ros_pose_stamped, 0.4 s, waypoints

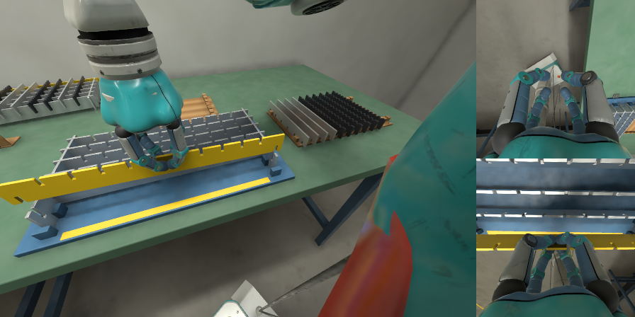R 341 -107 89, 0 1 -100, -94 -35 -1, 3, tips 0 -9 122, 9 0 122, 0 7 122, -7 0 123. L 381 373 165, 0 0 -100, 97 24 0, 27, tips 0 20 123, 20 0 123, 0 -20 123, -20 0 123. Base. Head -44 44. Camera 135 -57 269, 52 -50 -69, -70 -72 0
right_pose: {position: {x: 0.3410, y: -0.1073, z: 0.0888}, orientation: {x: -0.821, y: 0.571, z: 0.001, w: 0.004}}
right_gripper: {position: 0.0030}
right_thumb: {thumb_x: 0.0000, thumb_y: -0.0090, thumb_z: 0.1215}
right_index: {index_x: 0.0090, index_y: 0.0000, index_z: 0.1222}
right_middle: {middle_x: 0.0000, middle_y: 0.0074, middle_z: 0.1222}
right_ring: {ring_x: -0.0071, ring_y: 0.0000, ring_z: 0.1228}
left_pose: {position: {x: 0.3805, y: 0.3726, z: 0.1647}, orientation: {x: 0.616, y: 0.787, z: -0.001, w: 0.001}}
left_gripper: {position: 0.0274}
left_thumb: {thumb_x: 0.0000, thumb_y: 0.0205, thumb_z: 0.1233}
left_index: {index_x: 0.0204, index_y: 0.0000, index_z: 0.1234}
left_middle: {middle_x: 0.0000, middle_y: -0.0204, middle_z: 0.1232}
left_ring: {ring_x: -0.0199, ring_y: 0.0000, ring_z: 0.1230}
base: {forward: 0.0000, left: 0.0000, turn_left: 0.000}
head: {pan: -0.769, tilt: 0.767}

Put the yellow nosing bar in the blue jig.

right_pose: {position: {x: 0.3402, y: -0.1047, z: 0.0811}, orientation: {x: -0.821, y: 0.571, z: 0.001, w: 0.005}}
right_gripper: {position: 0.0000}
right_thumb: {thumb_x: 0.0000, thumb_y: 0.0061, thumb_z: 0.1115}
right_index: {index_x: -0.0167, index_y: 0.0000, index_z: 0.1029}
right_middle: {middle_x: 0.0000, middle_y: -0.0181, middle_z: 0.1028}
right_ring: {ring_x: 0.0199, ring_y: 0.0000, ring_z: 0.1027}
left_pose: {position: {x: 0.3805, y: 0.3727, z: 0.1647}, orientation: {x: 0.616, y: 0.787, z: -0.001, w: 0.001}}
left_gripper: {position: 0.0276}
left_index: {index_x: 0.0205, index_y: 0.0000, index_z: 0.1234}
left_middle: {middle_x: 0.0000, middle_y: -0.0198, middle_z: 0.1234}
left_ring: {ring_x: -0.0203, ring_y: 0.0000, ring_z: 0.1235}
base: {forward: 0.0002, left: 0.0000, turn_left: 0.000}
